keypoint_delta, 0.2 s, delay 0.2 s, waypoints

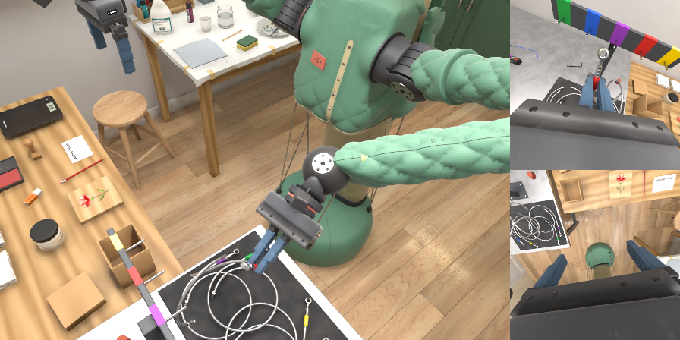R -284 403 670, 0 100 0, -67 0 74, 110. L 7 600 310, -60 50 -63, -74 -3 68, 9. Camera 915, 0 75 66, 100 0 0

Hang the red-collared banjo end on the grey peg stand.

R500500500500499500500499500 L472522499494471488477461497
